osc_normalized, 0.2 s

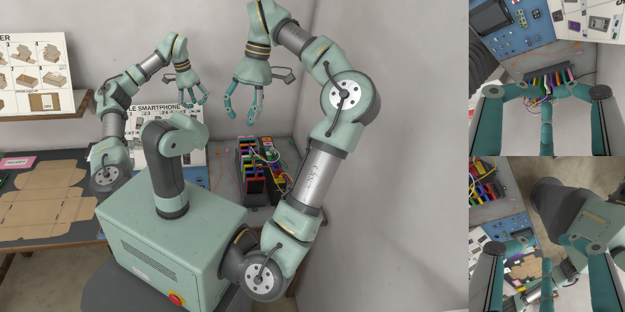R 324 -1 564, -26 3 -97, -96 11 26, 44, tips 0 -30 147, 26 15 147, -26 15 147. L 550 336 369, 7 -23 -97, 68 72 -12, 22, tips 0 19 133, 16 -10 132, -16 -10 133. Base. Camera -264 -309 1002, 65 38 -66, 51 -86 2

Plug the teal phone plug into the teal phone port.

[0.000, 0.000, 0.000, 0.000, 0.000, 0.000, 0.39, 0.000, 0.000, 0.000, 0.000, 0.000, 0.000, 0.000, 0.000, 0.000, 0.000, 0.000, 0.000, 0.000, 0.000, 0.000, 0.70, 0.000, 0.000, 0.000, 0.000, 0.000, 0.000, 0.000, 0.000, 0.000, -0.021, -0.015, -0.204]
